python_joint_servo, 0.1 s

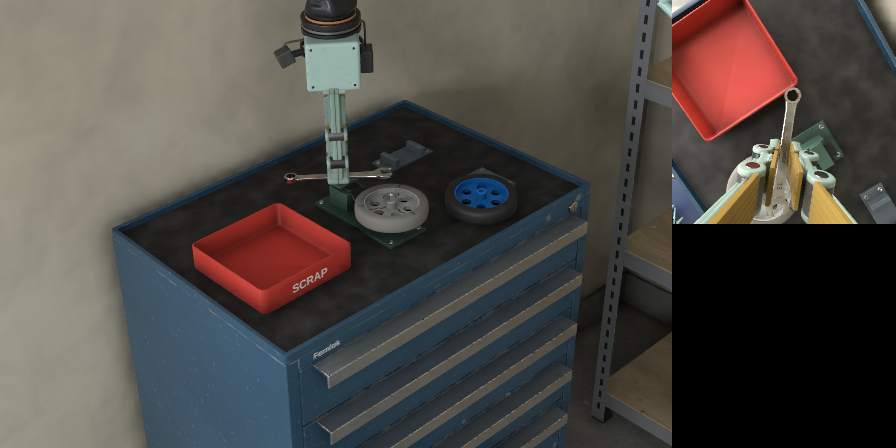R joints -12 50 64 -1 66 -38, 982 201 112, 0 -1 -100, 77 -64 1, 13. Torso joints 152. Camera -209 1211 1001, 65 -54 -54, -66 -75 -3
arm.servo_j([-0.213, 0.872, 1.123, -0.016, 1.147, -0.658])
arm.gripper.move(0.013)
torso.move(0.152)

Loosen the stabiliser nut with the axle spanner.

arm.servo_j([-0.235, 0.878, 1.148, -0.006, 1.119, -0.570])
arm.gripper.move(0.000)
